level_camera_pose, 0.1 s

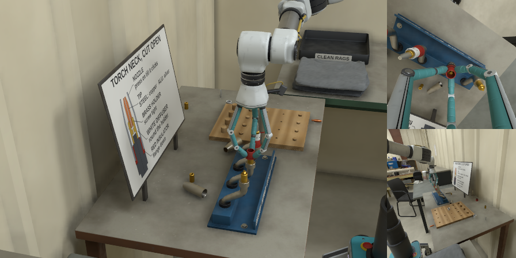R 135 712 1167, 0 100 -1, -27 -1 -96, 17, tips 0 -16 198, 12 7 199, -13 7 199. Base. Camera 869, -1 48 88, 100 2 0
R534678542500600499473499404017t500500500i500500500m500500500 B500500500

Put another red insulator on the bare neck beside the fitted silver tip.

R534680542500600499473499404002t500509497i486493494m513492494
